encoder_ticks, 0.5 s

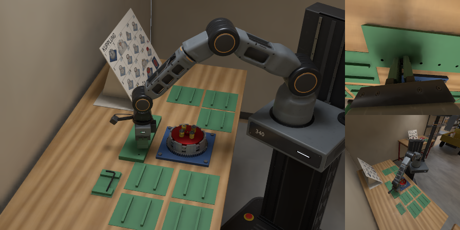R joints 43 57 81 0 42 0, 449 -362 29, 0 1 -100, -69 -73 0, 9. Torso joints 591. Base. Camera 1421 600 1088, -63 -54 -56, -67 74 4
2537,2696,2974,2051,2527,2051,9,591,0,0,2048

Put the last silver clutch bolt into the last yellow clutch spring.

2542,2583,3070,2048,2543,1772,6,591,0,0,2048
